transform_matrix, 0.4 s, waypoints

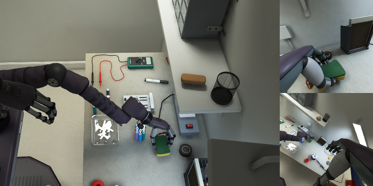R 367 -193 1456, 0 0 -100, 100 0 0, 114, tips 15 -24 137, 21 109 141, 4 109 141, -13 110 136, -28 111 118. L 858 -13 892, 17 -49 -86, -98 -6 -17, 43, tips 17 -7 140, 21 -65 141, 4 -65 141, -13 -60 137, -27 -61 121. Camera 593 -736 2242, 11 61 -79, 99 -9 7
right matrix: 0.000 1.000 -0.001 0.367 1.000 0.000 0.001 -0.193 0.001 -0.001 -1.000 1.456; gripper: 0.114; thumb: 0.015 -0.024 0.137; index: 0.021 0.109 0.141; middle: 0.004 0.109 0.141; ring: -0.013 0.110 0.136; little: -0.028 0.111 0.118
left matrix: -0.034 -0.984 0.175 0.858 -0.872 -0.056 -0.486 -0.013 0.488 -0.169 -0.857 0.892; gripper: 0.043; thumb: 0.017 -0.007 0.140; index: 0.021 -0.065 0.141; middle: 0.004 -0.065 0.141; ring: -0.013 -0.060 0.137; little: -0.027 -0.061 0.121

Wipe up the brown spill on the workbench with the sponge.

right matrix: 0.000 1.000 0.000 0.367 1.000 0.000 0.000 -0.193 0.000 0.000 -1.000 1.456
left matrix: -0.010 -0.982 0.191 0.862 -0.872 -0.085 -0.481 0.029 0.489 -0.171 -0.855 0.885; gripper: 0.027; thumb: 0.015 -0.013 0.139; index: 0.021 -0.063 0.140; middle: 0.004 -0.063 0.140; ring: -0.012 -0.058 0.136; little: -0.027 -0.060 0.121
